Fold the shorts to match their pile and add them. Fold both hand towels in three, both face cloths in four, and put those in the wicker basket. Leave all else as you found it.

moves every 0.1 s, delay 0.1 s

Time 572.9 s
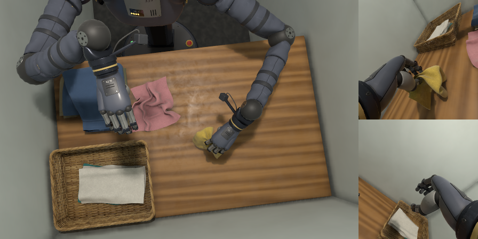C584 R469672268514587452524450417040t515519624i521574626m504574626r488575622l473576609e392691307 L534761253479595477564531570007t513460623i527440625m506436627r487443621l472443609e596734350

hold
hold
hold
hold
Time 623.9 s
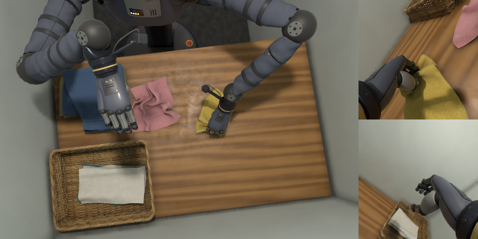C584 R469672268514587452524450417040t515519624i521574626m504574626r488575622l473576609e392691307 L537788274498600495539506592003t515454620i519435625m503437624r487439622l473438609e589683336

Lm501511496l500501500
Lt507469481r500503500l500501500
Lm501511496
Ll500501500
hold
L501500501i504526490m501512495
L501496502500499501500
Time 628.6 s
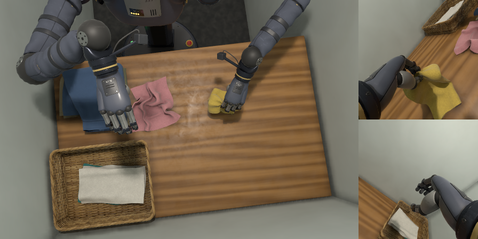C584 R469672268514587452524450417040t515519624i521574626m504574626r488575622l473576609e392691307 L548761293492597477533524591001t518454622i522437626m504439626r488445622l472444609e608701388

hold
hold
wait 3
L499493497501499500500
L497484493502499499500
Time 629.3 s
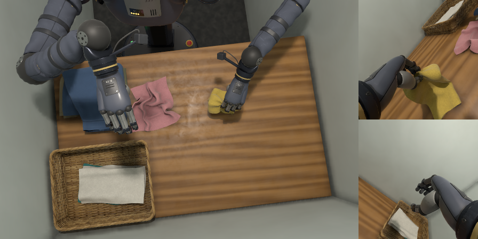C584 R469672268514587452524450417040t515519624i521574626m504574626r488575622l473576609e392691307 L548761293492597477533524591001t518454622i522437626m504439626r488445622l472444609e608701388

L495476487504499499500
L492472481505498498500
L490471477505498498500
L488474474505498498500
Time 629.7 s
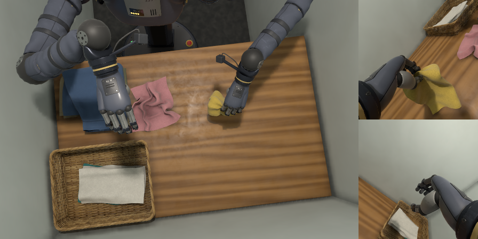C584 R469672268514587452524450417040t515519624i521574626m504574626r488575622l473576609e392691307 L546752288494598482531519593001t518454622i522437626m504439626r488445622l472444609e608705381

L487477472504496499500
L486479470502494499500i497528488e490514454
L486482469501494499500e485510453
L485485468501494499500
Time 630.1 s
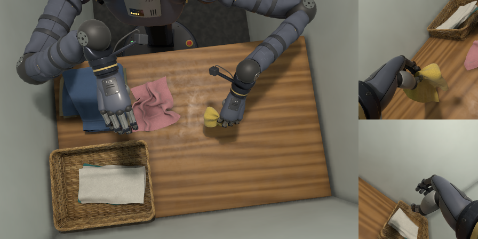C584 R469672268514587452524450417040t515519624i521574626m504574626r488575622l473576609e392691307 L541742276496599488526513596001t518454622i522437626m504439626r488445622l472444609e605713361

L485488468501494500500
L485489468501494500500
L488492474501495499500
L491495481500497499500
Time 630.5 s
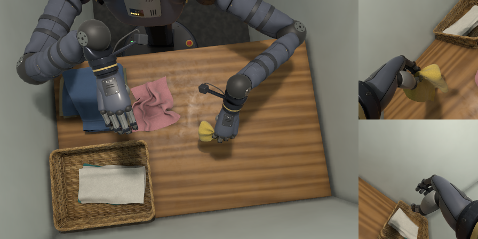C584 R469672268514587452524450417040t515519624i521574626m504574626r488575622l473576609e392691307 L535736262497599490518511598001t518454622i522438626m504439626r488445622l472444609e597717343

L495497490
hold
hold
hold
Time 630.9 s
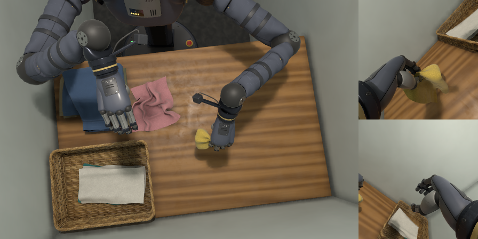C584 R469672268514587452524450417040t515519624i521574626m504574626r488575622l473576609e392691307 L532735257499599490516510598001t517454622i522438626m504439626r488445622l472444609e593717337

hold
hold
hold
hold
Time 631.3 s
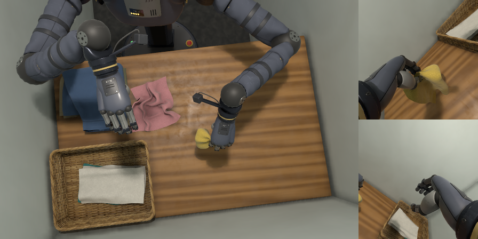C584 R469672268514587452524450417040t515519624i521574626m504574626r488575622l473576609e392691307 L532735257499599489516511598001t517454622i522438626m504439626r488445622l472444609e593717337

hold
hold
hold
hold
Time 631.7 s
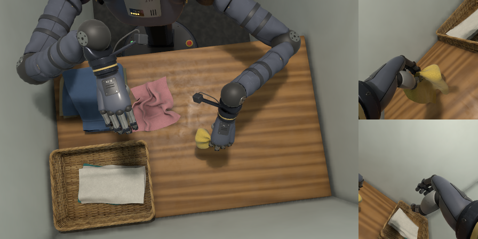C584 R469672268514587452524450417040t515519624i521574626m504574626r488575622l473576609e392691307 L532735257499599489516511598001t517454622i522438626m504439626r488445622l472444609e593717337

hold
hold
hold
hold
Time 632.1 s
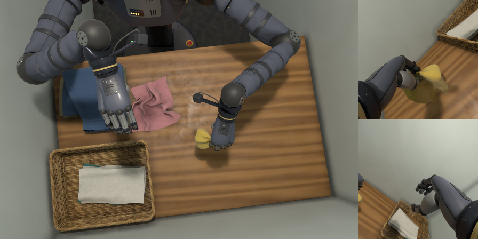C584 R469672268514587452524450417040t515519624i521574626m504574626r488575622l473576609e392691307 L532735257499599489516511598001t517454622i522438626m504439626r488445622l472444609e593717337

hold
hold
hold
hold
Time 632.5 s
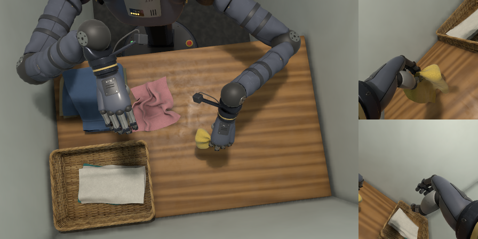C584 R469672268514587452524450417040t515519624i521574626m504574626r488575622l473576609e392691307 L532735257499599489516511598001t517454622i522438626m504439626r488445622l472444609e593717337

hold
hold
hold
hold
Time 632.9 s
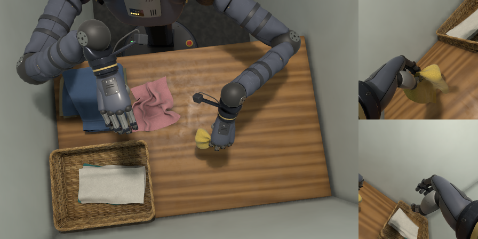C584 R469672268514587452524450417040t515519624i521574626m504574626r488575622l473576609e392691307 L532735257499599489516511598001t517454622i522438626m504439626r488445622l472444609e593717337

hold
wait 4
L499500493
L498500485
L496500476
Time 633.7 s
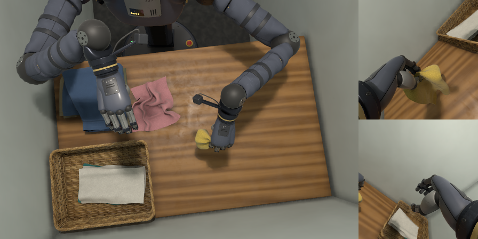C584 R469672268514587452524450417040t515519624i521574626m504574626r488575622l473576609e392691307 L532735255499599489516511598001t517454622i522438626m504439626r488445622l472444609e593717336

L495500470
L494501467
L495503469
L497508482
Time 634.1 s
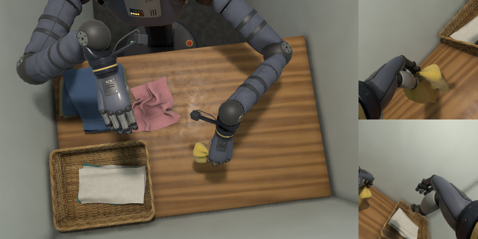C584 R469672268514587452524450417040t515519624i521574626m504574626r488575622l473576609e392691307 L530735242498599490516510598001t517454622i522438626m504439626r488445622l472444609e586718328

L499513495
L501515507
L503516513e510505512
L503515516e512503514
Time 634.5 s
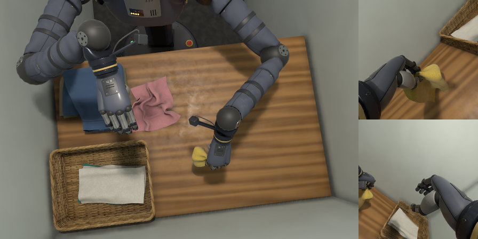C584 R469672268514587452524450417040t515519624i521574626m504574626r488575622l473576609e392691307 L530741241499599490516511598001t517454622i522438626m504439626r488445622l472444609e584720327

L502514517
L502513518
L503512519
L504511520
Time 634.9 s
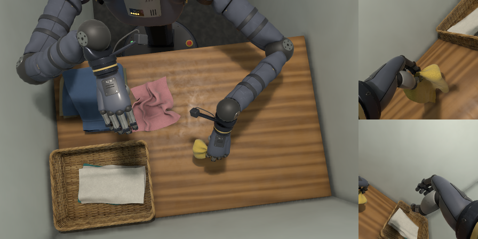C584 R469672268514587452524450417040t515519624i521574626m504574626r488575622l473576609e392691307 L531747248499599489516511598001t517454622i522438626m504439626r488445622l472444609e589722333

L503511520
L502511519
L502511519
L503511518
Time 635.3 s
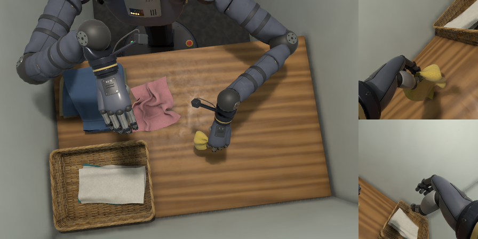C584 R469672268514587452524450417040t515519624i521574626m504574626r488575622l473576609e392691307 L532752256499599489516511598001t517454622i522438626m504439626r488445622l472444609e594723340

L503511517
L502512517
L502512517
L503512516
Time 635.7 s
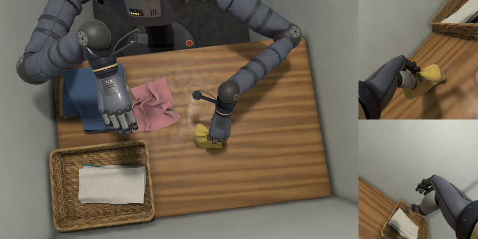C584 R469672268514587452524450417040t515519624i521574626m504574626r488575622l473576609e392691307 L533757264499599489516511598001t517454622i522438626m504439626r488445622l472444609e597723346

L503511516
L502511516
L502512516
L502512515
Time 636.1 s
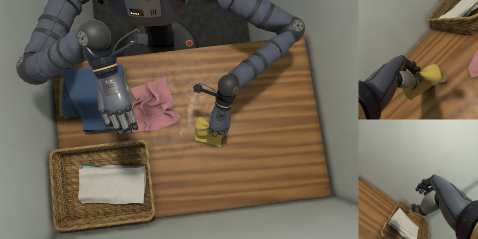C584 R469672268514587452524450417040t515519624i521574626m504574626r488575622l473576609e392691307 L534762271499599489516511598001t517454622i522438626m504439626r488445622l472444609e600723352

L502512514501500500500
L502512513
L502512512501499500500
L502512512
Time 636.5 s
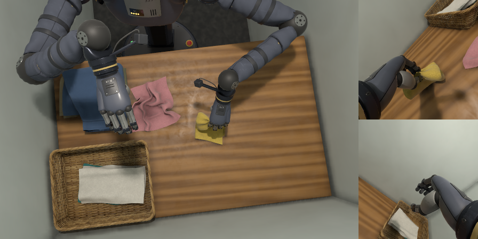C584 R469672268514587452524450417040t515519624i521574626m504574626r488575622l473576609e392691307 L535767277499599490516510598001t517454622i522438626m504439626r488445622l472444609e602722357

L502511511501500500500
L501509509
L500507506
L501504503
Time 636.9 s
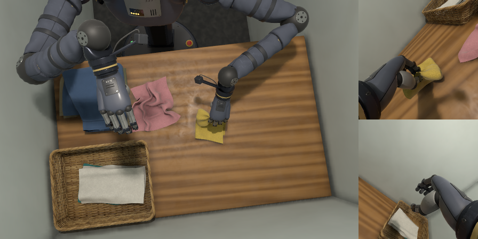C584 R469672268514587452524450417040t515519624i521574626m504574626r488575622l473576609e392691307 L536771281499600491516509598001t517454622i522438626m504439626r488445622l472444609e604722360

hold
hold
hold
L500502501501499500500
L500504501
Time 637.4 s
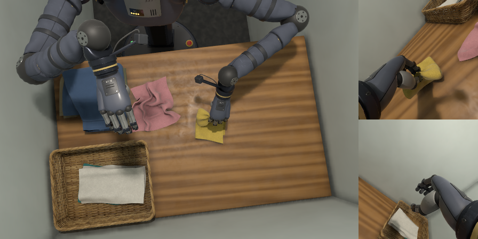C584 R469672268514587452524450417040t515519624i521574626m504574626r488575622l473576609e392691307 L536772282499600491515509598001t517454622i522438626m504439626r488445622l472444609e604722361

L501508501501498500500
L501510501502497499500
L500511500503497499500
L499511500502497500500
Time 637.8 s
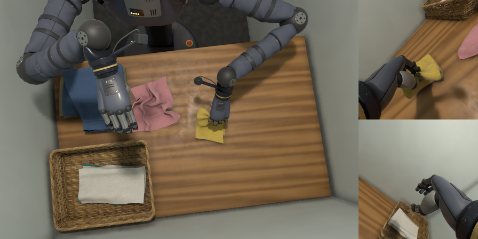C584 R469672268514587452524450417040t515519624i521574626m504574626r488575622l473576609e392691307 L537776282499600494512506599001t517454622i522438626m504439626r488445622l472444609e603723361

L500511498502497500500
L500510496503498499500e497503492
L499509494503498499500
L499508494502498500500
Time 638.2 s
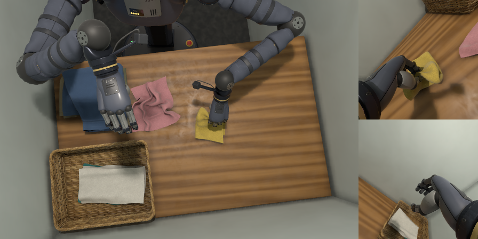C584 R469672268514587452524450417040t515519624i521574626m504574626r488575622l473576609e392691307 L537780281500600497509503600001t517454622i522438626m504439626r488445622l472444609e602725358

L500507494502498500500
L500506496
L500503498
hold
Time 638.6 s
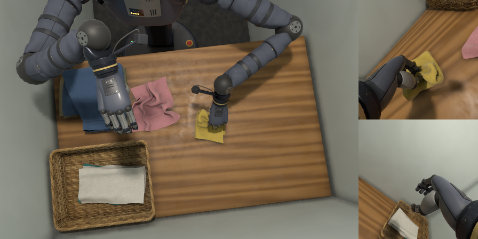C584 R469672268514587452524450417040t515519624i521574626m504574626r488575622l473576609e392691307 L536783279500600500506500600001t517454622i522438626m504439626r488445622l472444609e601727355

hold
L500500503
L500499506
L500498508
L500498507t504466478
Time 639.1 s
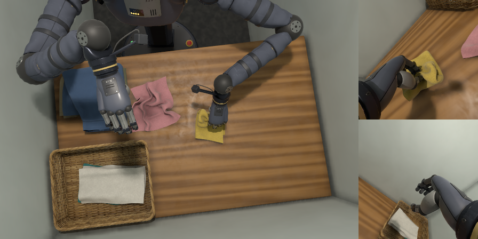C584 R469672268514587452524450417040t515519624i521574626m504574626r488575622l473576609e392691307 L536783280500600499507501600001t517454622i522438626m504439626r488445622l472444609e601727356

L500499504t502476486i498521491m500510495r500498500l500498500
L500500500t500496497i498510496m500504498r500496500l500495500
L500500498t498516502i499497499m500495500r500492499l500491500
L500500497499500500500t498513503i499501500m501500500r500494499l500494500
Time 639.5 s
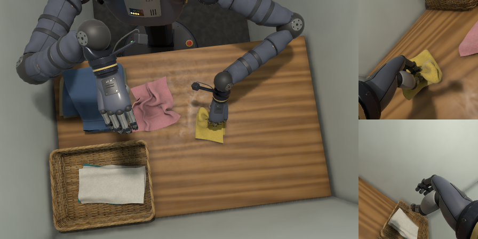C584 R469672268514587452524450417040t515519624i521574626m504574626r488575622l473576609e392691307 L537782282500600499507501600002t517456622i522438626m503439626r488443622l472443609e602726357

L500500497t498521503i499493500m501491500r500490500l500491500
L500500497t499513501i500497500m500497500r500495500l500495500
L500500497t500511500i500491500m500491500r500491500l500490500
L499500497499500500500t500500499i500498500m500499500r500498500l500497500
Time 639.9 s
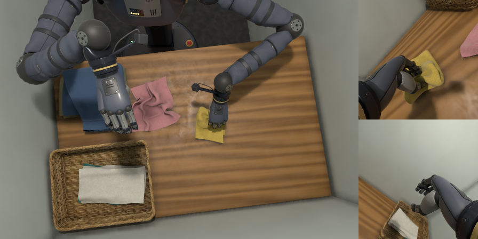C584 R469672268514587452524450417040t515519624i521574626m504574626r488575622l473576609e392691307 L537782280500600499507501600027t515475625i521434626m504433625r488434622l472433609e601727356

L499500498t501503500i500493500m500493500r500492500l500492500
L500500498499500500500t500501500i500497500m500497500r500497500l500497500
L500500498t500506500i500493500m500493500r500492500l500492500
L500500497499500500500t500502500i500497500m500498500r500498500l500497500
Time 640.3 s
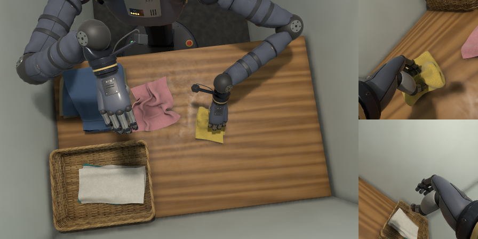C584 R469672268514587452524450417040t515519624i521574626m504574626r488575622l473576609e392691307 L536782279500600498507502600037t515479625i521428626m504427626r488427621l472425609e601727356

L500500497t500506500i500493500m500494500r500493500l501493500
L500500498t500502500i500498500m500498500r500498500l501498500
L500500498499500500500t500507500i500493500m500493500r500493500l500494500
L500500497t500503500i500498500m500497500r500498500l500498500
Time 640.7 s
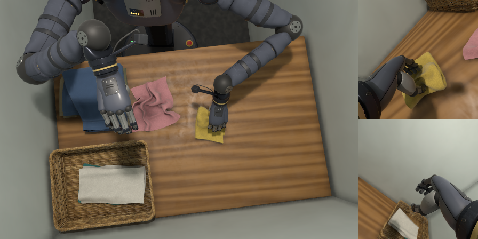C584 R469672268514587452524450417040t515519624i521574626m504574626r488575622l473576609e392691307 L536782278500600497507503600047t515484625i521422626m504422626r487421621l473419609e601727356

Lt500506500i500494500m500494500r500494500l500495500
L499500498499500500500
L499500497r500497500
hold
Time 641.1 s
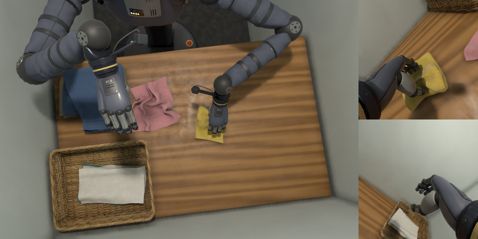C584 R469672268514587452524450417040t515519624i521574626m504574626r488575622l473576609e392691307 L536782277500600495507505600058t514490625i521417626m504417626r487416622l472414609e601728355

L500497499499500501500
L500493499
L501488500498500500500
L502485501
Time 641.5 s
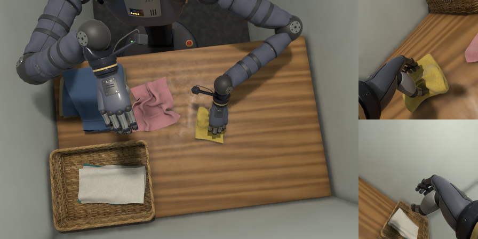C584 R469672268514587452524450417040t515519624i521574626m504574626r488575622l473576609e392691307 L536781276499600494507506600060t514491624i521415626m504416626r487415621l473413609e601728355

L503484501498500500500
L504483502498500500500
L505484503497500500500
L506485503497500500500
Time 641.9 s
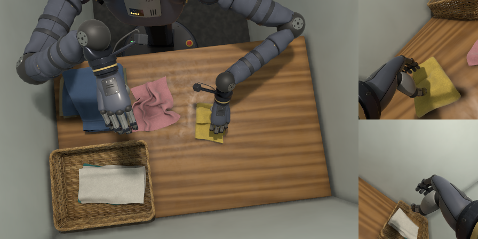C584 R469672268514587452524450417040t515519624i521574626m504574626r488575622l473576609e392691307 L537774277499600491507509599060t514491624i521415626m504416626r487415621l473413609e602725357

L506485503498500500500
L509486505497500500500
L512486511495501501500
L516487518494502501500
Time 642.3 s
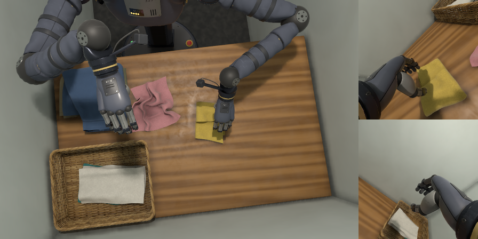C584 R469672268514587452524450417040t515519624i521574626m504574626r488575622l473576609e392691307 L540768278500599487507513599060t514491624i521415626m504416626r487415621l473413609e604721362

L518489524495502501500
L518492527496501500500
L517494528496501500500
L516496528496501501500
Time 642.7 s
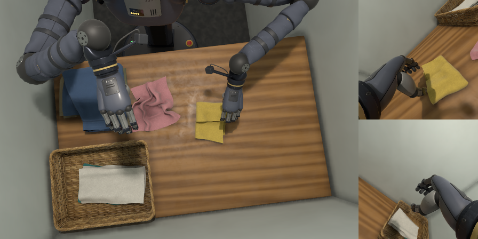C584 R469672268514587452524450417040t515519624i521574626m504574626r488575622l473576609e392691307 L548763287498598479509521597060t514491624i521415626m504416626r487415621l473413609e608709377

L514498523497501501500
L510499516
L505500508
L501501503500500500500
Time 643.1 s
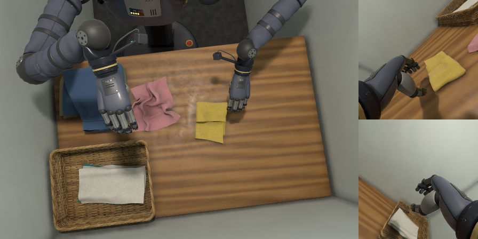C584 R469672268514587452524450417040t515519624i521574626m504574626r488575622l473576609e392691307 L554762297497597474510526596060t514491624i521415626m504416626r487415621l473413609e607696391

hold
hold
L496502494501500500500t501499500i500499500r500501500l500501500
L491505488502500500500t501492500i500503500m500502500r500504500l500504500
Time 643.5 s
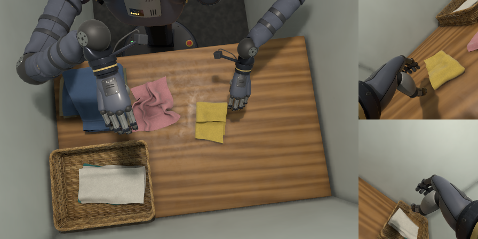C584 R469672268514587452524450417040t515519624i521574626m504574626r488575622l473576609e392691307 L554762297497597474510526596060t514491624i521415626m504416626r487415621l473413609e607695392

L486508481504499500500t500496500m500504500r500503500l500503500
L483510476505499499500t500495500i500504500m500505500r500505500l500504500
L480510474506499499500t500497500i500504500m500505500r500504500l500504500
L480510474506499499500t500496500i500505500m500505500r500505500l500504500
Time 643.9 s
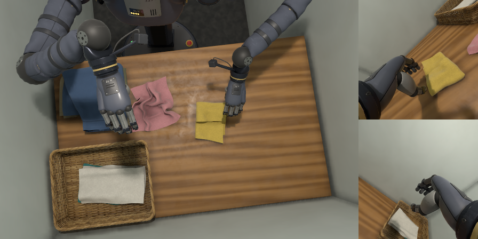C584 R469672268514587452524450417040t515519624i521574626m504574626r488575622l473576609e392691307 L549765290498598479509521597052t515486625i521418626m504419626r487419622l473417609e608706380

L480510474506498499500t500496500i500505500m500506500r500505500l500504500
L480511474506498500500t500496500i500505500m500506500r500505500l500504500e487528459
L480511475506499500500t500496500i500506500m500506500r500505500l500504500e484522460
L481512475507499499500t500492500i500510500m500509500r500508500l500507500
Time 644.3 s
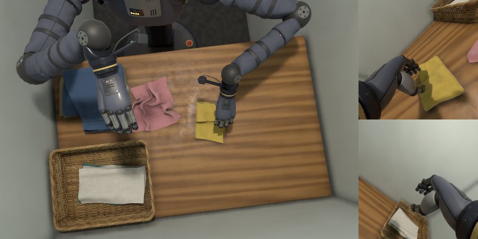C584 R469672268514587452524450417040t515519624i521574626m504574626r488575622l473576609e392691307 L540770279499599489507511599042t515481625i521424626m504426626r487425622l473422609e604721362

L482515477509498499500t500489500i500512500m500506500r500510500l500511500
L485518480511497499500t500490500i500507500m500506500r500505500
L491517488508498499500t500496500i500505500m500505500r500505500l500505500
L497514495t500496499i500505499m500503499l500502500
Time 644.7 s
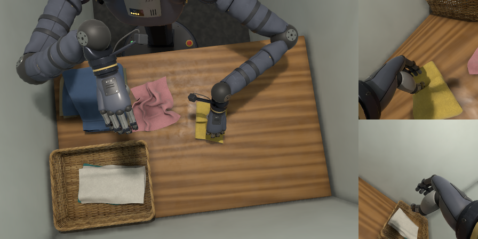C584 R469672268514587452524450417040t515519624i521574626m504574626r488575622l473576609e392691307 L533777270500600503504497600022t515471625i521436626m504434626r487434622l472433609e596730346

L501513500t501484495i499510497m500506498
L501513501t500499500i500500499m500501500
L500513501i500497501
L499513500
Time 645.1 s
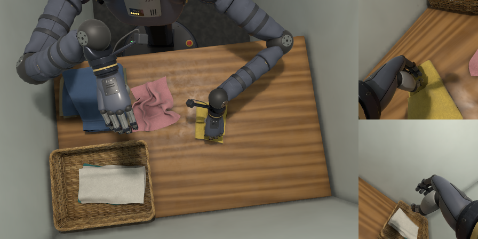C584 R469672268514587452524450417040t515519624i521574626m504574626r488575622l473576609e392691307 L532783269500600505503495600005t516461622i520443624m504439624r487437622l472435609e594732344

L499511500i500498501
L500508500
hold
hold
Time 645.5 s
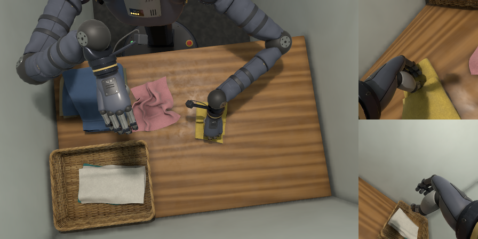C584 R469672268514587452524450417040t515519624i521574626m504574626r488575622l473576609e392691307 L532787269500600505504495600016t515468624i521438626m504438625r487437622l472435609e593734345

hold
L501502501498500500500t500502500i500499500m500498500r500499500l500499500
L501502501496500500500t500505500i500496500m500495500r500497500l500497500
L500502500t499506500i500495500m499494500r500496500l500496500
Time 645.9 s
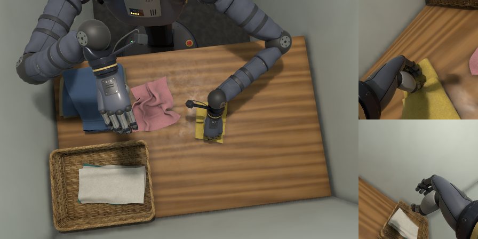C584 R469672268514587452524450417040t515519624i521574626m504574626r488575622l473576609e392691307 L532787269500600504504496600016t515469624i521438625m504438625r487437622l472435609e594734345

L500501499t499506500i500494500m499493500
L500501497t499508500i500492500m499492501r500496500l500496500
L500501496t500508500i501491500m500491501r500496500l500496500
L500501497t500509500i501490500m500491501r500495500l500495500
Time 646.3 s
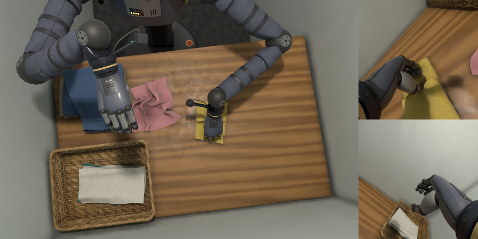C584 R469672268514587452524450417040t515519624i521574626m504574626r488575622l473576609e392691307 L532788268500600501504499600025t515474624i521434625m503433624r487433622l472431609e594735346

L500501497499500500500t500510500i501489500m501490500r500495500l500495500
L500501497t500509500i500491500m500491500r500496500l500496500
L500501497t500509500i500490500m500490500r500495500l500495500
L500501496t501507500
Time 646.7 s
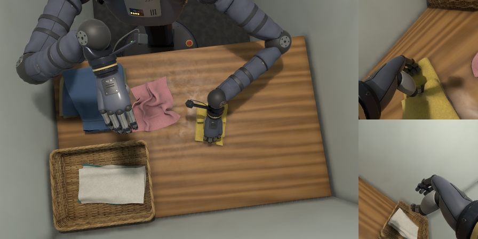C584 R469672268514587452524450417040t515519624i521574626m504574626r488575622l473576609e392691307 L532788267500600500504500600044t515483624i522424624m504424624r487427622l472425610e593735345

L500501496t501508500i500491500m500492501r500495500l500495500
L500501497
L501501497t500507500i499492501m501493501r500495500l500495500
L501501497m501495501
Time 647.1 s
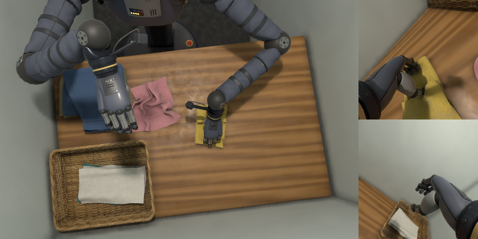C584 R469672268514587452524450417040t515519624i521574626m504574626r488575622l473576609e392691307 L532788266500600500504500600058t515489624i521417624m504417625r487422622l472419610e593735344

L500501496t500507500i499493500m501494500r500495500l500495500
L500501496t500505500m500496500
L500501497t500506500i500494500m500494500r500495500l500496500
L500501497
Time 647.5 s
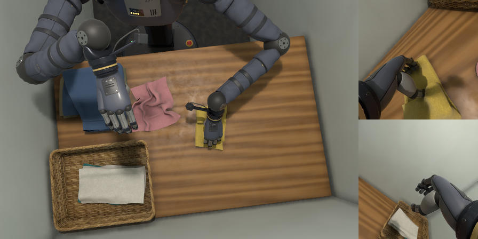C584 R469672268514587452524450417040t515519624i521574626m504574626r488575622l473576609e392691307 L532788264500600500504500600068t515495624i520412625m505412625r487417622l472414610e592735344

L500501497t500506500i501494500m499494500r500495500l501498499
L500501497i501496500r500496500l501498499
L500501496t500506499i501494499m499494500r500495500l500495498
L500501496t500504500r500496500l499494498
